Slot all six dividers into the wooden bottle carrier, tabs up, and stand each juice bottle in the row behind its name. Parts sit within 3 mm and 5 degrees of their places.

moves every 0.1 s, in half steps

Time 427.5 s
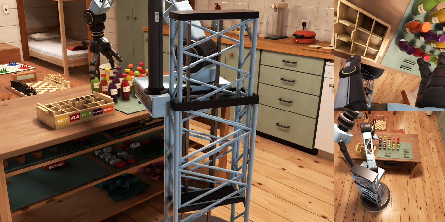C519 R417606741507599511543487589153t500409677i530624657m500588679r470625657e473460671

R536502540500492500500t500510499m500490499
R540502545499492501500t500510499m500490499
R541502543499492501500t500509499m500489500
R541502543499492501500t500507499m500489500
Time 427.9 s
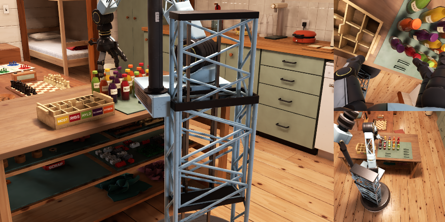C519 R424607748506599511538488591133t500420676i530625657m500577678r470625657e477460676

R541502543500492500500t500506500m500489500
R540502545500494500500t500506500m500489500
R540502545500494500500t500507500m500489500
R540502545499492501500t500508500m500488500
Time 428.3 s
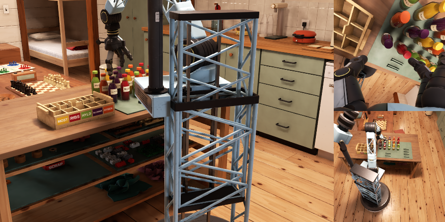C519 R433607758505599510533489594111t500428676i530625657m500562678r470625657e480461681

R540502545499492501500t500508500m500488500
R540502545500492500500t500509500m500488500e525504532
R540502545500492500500t500509500m500488500e525506532
R540502545500492500500t500509500m500488500
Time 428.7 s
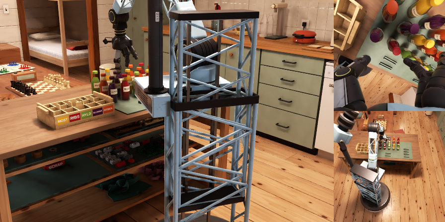C519 R441607768504599510527489596088t500437676i530625657m500548678r470625657e485462687

R541502543499492501500t500509500m500495500
R540500545499492501500t500510500m500495500
R540500545500494500500t500510500m500496500
R540502545500494500500t500510500
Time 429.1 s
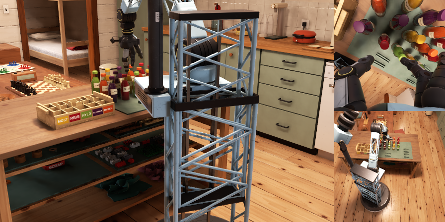C519 R449608777503600509522491597070t500447676i530625657m500541678r470625657e490464693

R540502542500492500500t500510500
R541502543499492501500t500500499m500498500
R541502543499492501500t500503499i500498502m500493499r500498502
R540502545499492501500i500500501m500499500r500499500
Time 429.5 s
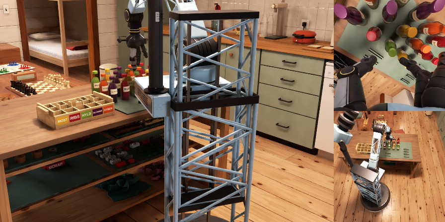C519 R456608785502600508517492598061t500454676i530625657m500538678r470625657e494466699

R540502545500492500500t500505500m500501500
R541502543500492500500t500505500r500501499
R540502545500492500500t500505500r500503497
R540502545500492500500t500502500m500496499
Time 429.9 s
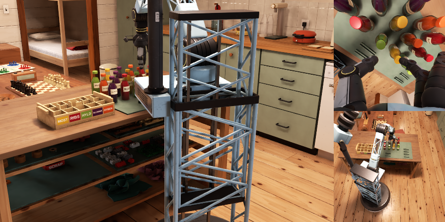C519 R466609795501600508510492599057t500458676i530623658m500537678r470621660e499468705

R537502542500494500500m500501500
R532502533499494501500t500501500i500502498m500501500r500505496
R521498522
hold
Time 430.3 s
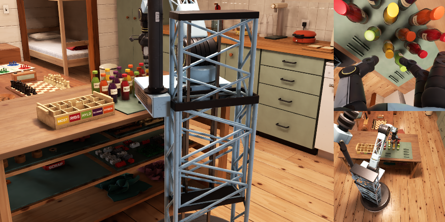C519 R472609802500600507506493600056t500459676i530623659m500538678r470624658e503471709

Rr500501499
hold
R500502500t500501500i500502498m500499500
R499514501t500505500m500495500
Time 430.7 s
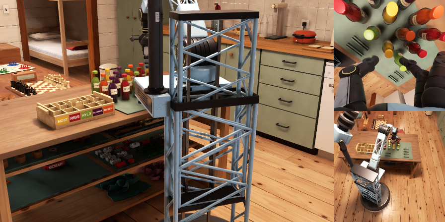C519 R472609802500600507506493600055t500459676i530623659m500538678r470625657e503471709

R497528500t500508500m500492500
R499542501t500511500m500489500
R499544501t500512500m500489500
R500536500t500512500m500489500
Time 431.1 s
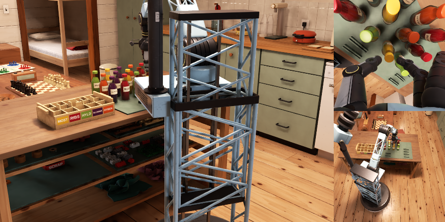C519 R472615802500600507506493600039t500467676i530622660m500529678r470625657e501474713

R500526500t500502499m500496499
Rt500508498i500499500m500487496r500496504
Rt500514495i500496503m500477491r500493506
R500500500t500519493i500493505m500472488r500493506
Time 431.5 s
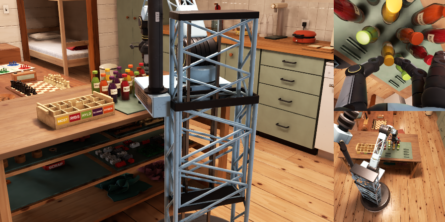C519 R472620802500600507506493600023t500474675i530618663m500521677r470622660e501476714

Ri500494505m500473488r500492506
Rt500520493i500496503m500472488r500492506
Rt500519493i500498501r500492506
Ri500498501r500492505
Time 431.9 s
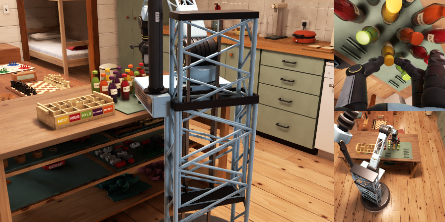C519 R472620802500600507506493600022t500476675i530610669m500521677r470613667e501476714

Rt500518493i500498501r500492505
Ri500495503m500473488r500493504
Rt500517494i500494503r500492504
hold
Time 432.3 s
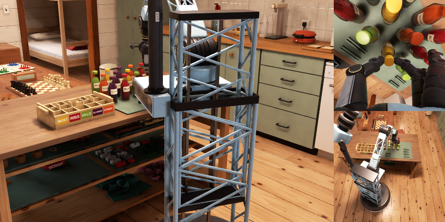C519 R472620802500600507506493600022t500476675i530605672m500521677r470604672e501476714

Ri500496502m500473489r500494503
R500498500i500495503r500494503
R500484500
R500464497
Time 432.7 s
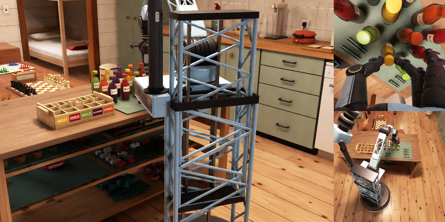C519 R472618803500600507506493600022t500475675i530599675m500521677r470596676e501475714

R497432494t500517494m500475489
R493408490
R489392486t500516494i500500499m500476490r500499500
R485388481m500477490
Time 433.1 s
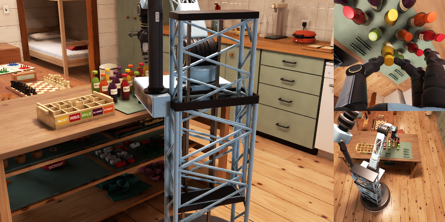C519 R470600800500600507506493600022t500475675i530597675m500521677r470595676e503468705

R483386480
R482390476i500497501
R468408458
R453432440
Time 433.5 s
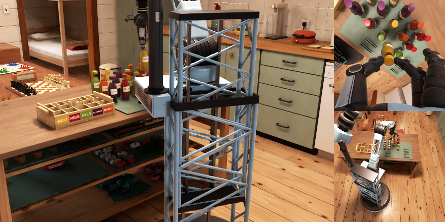C519 R465580793500600508506492600022t500475675i530595676m500521677r470594676e504459694

R438464424
R430486415
R428498411
R428498411
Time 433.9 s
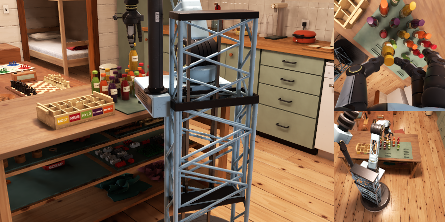C519 R451577776500600508506492600022t500475675i530595676m500521677r470594676e502454683

R428498411
R428498411
R428498411
R430498409
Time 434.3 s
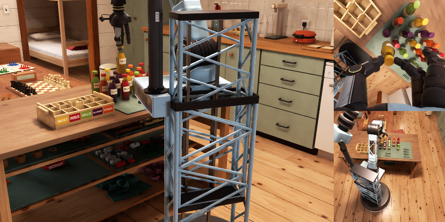C519 R436577758501600508506492600022t500475675i530595676m500521677r470594676e499451674

R428502411
R428506411
R428512411
R431518411
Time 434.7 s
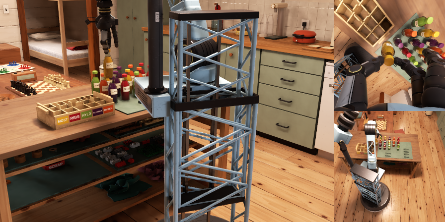C519 R421579739501600507506493600022t500475675i530595676m500521677r470594676e495450668

R430522412
R430522412
R430520412
R433520412
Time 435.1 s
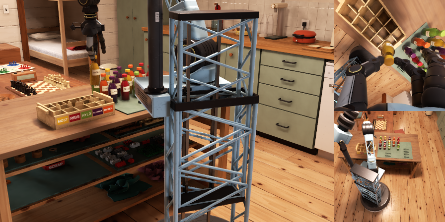C519 R407584721501600507506493600022t500475675i530595676m500521677r470594676e489451664

R433520412
R430522412
R430520412
R430520412
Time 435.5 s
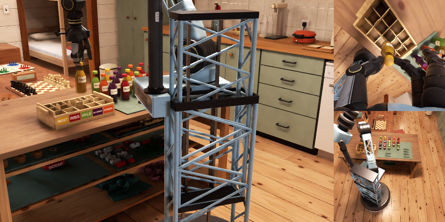C519 R393589703501600507506493600022t500475675i530595676m500521677r470594676e481453660

R430520412
R430522412
R433522415
R437520419
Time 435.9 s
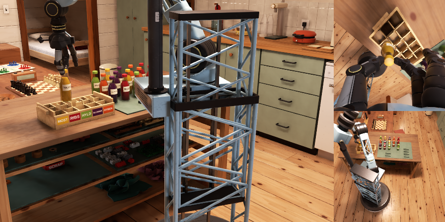C519 R378594685501600507506492600022t500475675i530595676m500521677r470594676e471457656

R451520434
R464518454
R484510477
hold
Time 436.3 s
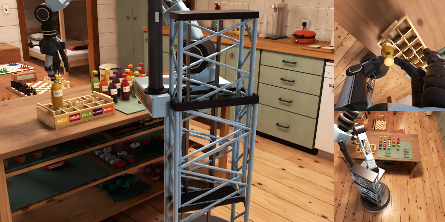C519 R372598677501600507506492600022t500475675i530595676m500521677r470594676e464461654

hold
hold
R501508499
R500522497
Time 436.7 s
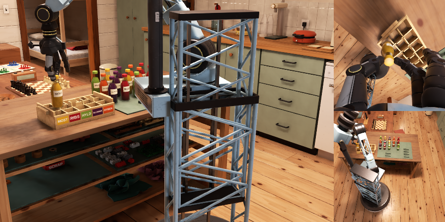C519 R372599677501600507506493600022t500475675i530595676m500521677r470594676e464461654

R500538497
R501548499
R503554500e476520515
R501552501
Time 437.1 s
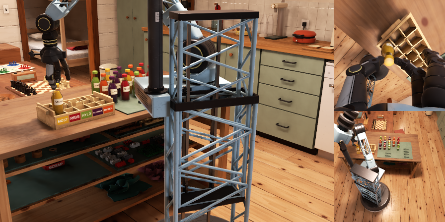C519 R372609676501600507506493600022t500475675i530595676m500521677r470594676e459464655

R501548501
R500542500
R501532499
R500522500
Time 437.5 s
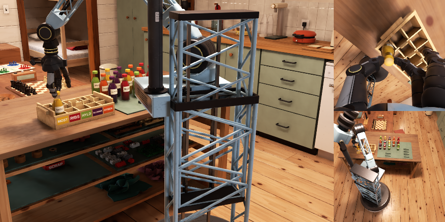C519 R372618677501600507506493600022t500475675i530595676m500521677r470594676e454468657

R501512499
R501508499
R501504501
R501502501
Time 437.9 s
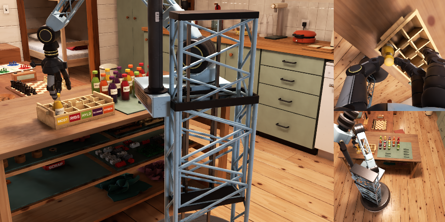C519 R372620677501600507506493600022t500475675i530595676m500521677r470594676e453469657

hold
hold
R501506501t500508497m500488496
R503510500t500499500m500499500
Rm500501500
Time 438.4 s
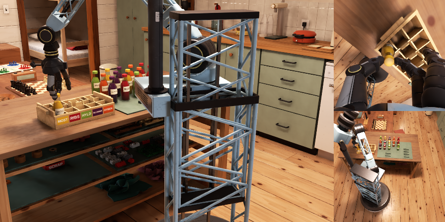C519 R372620676501600507506493600024t500474675i530595676m500522677r470594676e453469657

R503508500t500499500
Rt500499500
R501496501t500499500m500500499
R501474501t500495500i500502499m500505500r500502499
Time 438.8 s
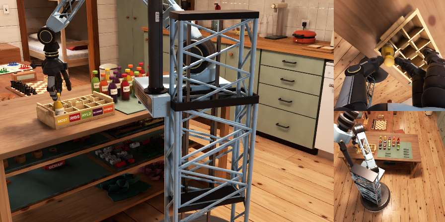C519 R372620677501600507506493600028t500472675i530595676m500523677r470594676e453470657

R505454509t500490500i500515492m500511500r500515492
R520446533t500486501i500517491m500514501r500520489
R535456563t500490501i500517490r500518490
R548474587i500515489r500515490
